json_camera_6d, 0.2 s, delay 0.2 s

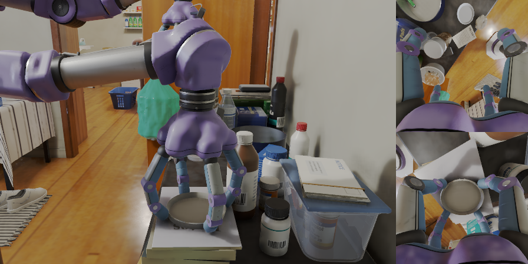R -4 131 578, -1 95 30, 38 28 -88, 103, tips 0 -60 179, 61 0 179, 0 62 179, -61 0 178. L -49 -240 1055, -1 95 30, -22 29 -93, 195, tips 0 110 179, 110 0 179, 0 -110 179, -110 0 179. Camera 389, 1 -95 -30
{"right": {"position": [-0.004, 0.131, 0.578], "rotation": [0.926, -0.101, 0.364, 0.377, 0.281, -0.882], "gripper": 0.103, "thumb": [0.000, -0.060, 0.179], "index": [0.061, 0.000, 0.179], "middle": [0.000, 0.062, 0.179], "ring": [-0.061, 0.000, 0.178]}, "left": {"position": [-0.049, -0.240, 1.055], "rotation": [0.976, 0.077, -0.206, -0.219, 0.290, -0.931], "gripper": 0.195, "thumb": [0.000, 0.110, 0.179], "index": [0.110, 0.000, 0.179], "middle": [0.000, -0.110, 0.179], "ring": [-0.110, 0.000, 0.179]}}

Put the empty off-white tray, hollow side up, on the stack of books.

{"right": {"position": [-0.005, 0.131, 0.577], "rotation": [0.926, -0.098, 0.365, 0.377, 0.281, -0.882], "gripper": 0.115, "thumb": [0.000, -0.068, 0.179], "index": [0.068, 0.000, 0.179], "middle": [0.000, 0.069, 0.179], "ring": [-0.068, 0.000, 0.179]}, "left": {"position": [-0.049, -0.240, 1.055], "rotation": [0.976, 0.078, -0.206, -0.219, 0.290, -0.931], "gripper": 0.195, "thumb": [0.000, 0.110, 0.179], "index": [0.110, 0.000, 0.179], "middle": [0.000, -0.110, 0.179], "ring": [-0.110, 0.000, 0.179]}}
